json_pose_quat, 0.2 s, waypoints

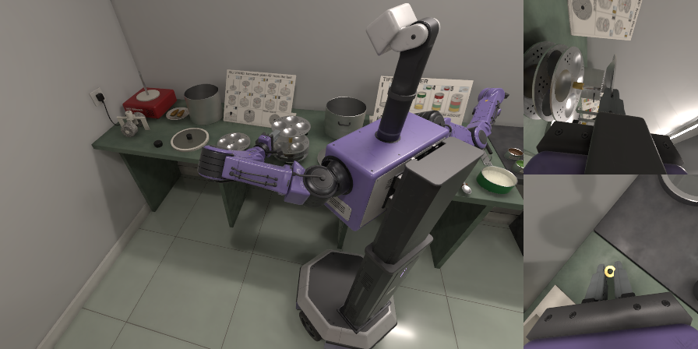R 88 -922 66, 0 -51 -86, -100 -1 1, 17. L 530 58 179, 45 -89 0, 0 0 100, 3. Base. Camera -289 617 871, 63 -36 -69, -54 -84 -6
{"right": {"position": [0.088, -0.922, 0.066], "rotation": [0.186, 0.687, -0.678, 0.184], "gripper": 0.017}, "left": {"position": [0.530, 0.058, 0.179], "rotation": [0.687, 0.690, 0.162, 0.163], "gripper": 0.003}, "base": [0.000, 0.000, 0.000]}

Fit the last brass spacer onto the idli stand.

{"right": {"position": [0.147, -0.830, 0.186], "rotation": [0.137, 0.770, -0.603, 0.159], "gripper": 0.000}, "left": {"position": [0.529, 0.058, 0.179], "rotation": [0.690, 0.687, 0.159, 0.160], "gripper": 0.000}}
